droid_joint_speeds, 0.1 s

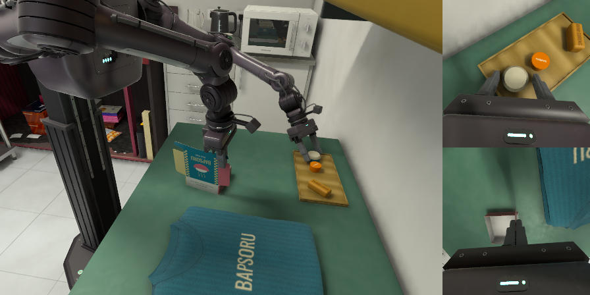R joints 106 21 -116 96 -60 13 164, 492 -37 132, 4 13 -99, 5 -99 -13, 0. L joints 56 44 -68 60 -37 -4 66, 707 295 29, 59 -28 -76, -42 -91 0, 65. Torso joints 740. Base. Camera 724 -603 568, -33 78 -53, 91 41 4

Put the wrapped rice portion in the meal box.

[0.00, 0.00, 0.00, -0.01, 0.00, 0.00, 0.00, 1.00, 0.00, -0.01, 0.00, -0.01, 0.00, 0.00, 0.00, 0.43, 0.000, 0.000, 0.000, 0.00]
